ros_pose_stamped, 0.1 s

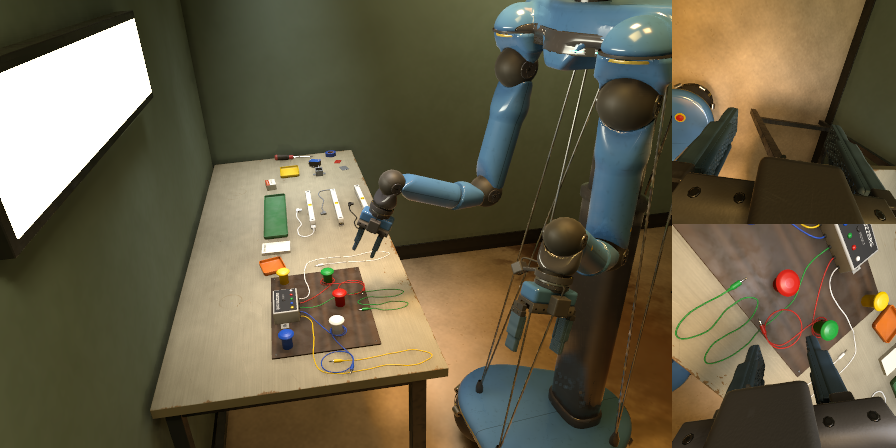R 543 -189 931, 38 -7 -92, 81 -46 37, 46. L 350 397 997, 30 21 -93, 95 -2 31, 94. Base. Camera 856 1098 1706, -16 -87 -46, -97 22 -7
right_pose: {position: {x: 0.5427, y: -0.1894, z: 0.9308}, orientation: {x: 0.841, y: 0.503, z: 0.149, w: 0.132}}
right_gripper: {position: 0.0463}
left_pose: {position: {x: 0.3501, y: 0.3965, z: 0.9970}, orientation: {x: 0.689, y: 0.700, z: 0.184, w: 0.035}}
left_gripper: {position: 0.0940}
base: {forward: 0.0000, left: 0.0000, turn_left: 0.000}

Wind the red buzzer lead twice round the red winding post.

right_pose: {position: {x: 0.5405, y: -0.1961, z: 0.9264}, orientation: {x: 0.819, y: 0.533, z: 0.153, w: 0.148}}
left_pose: {position: {x: 0.3409, y: 0.4237, z: 1.0137}, orientation: {x: 0.755, y: 0.626, z: 0.195, w: 0.005}}
base: {forward: 0.0000, left: -0.0001, turn_left: 0.000}
